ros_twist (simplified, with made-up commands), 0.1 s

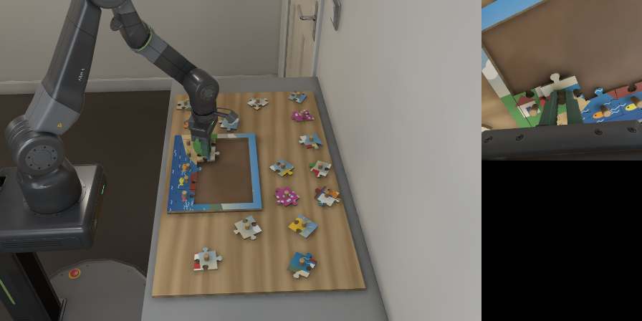R 475 161 47, 0 0 -100, -31 -95 0, 12. Base. Camera 521 -913 975, 4 74 -67, 100 -6 -1

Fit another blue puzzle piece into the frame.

twist: {linear: {x: -0.002, y: -0.001, z: -0.014}, angular: {x: 0.00, y: 0.00, z: 0.00}}
gripper: {position: 0.000}
cmd_vel: {linear: {x: 0.000, y: 0.000}, angular: {z: 0.00}}
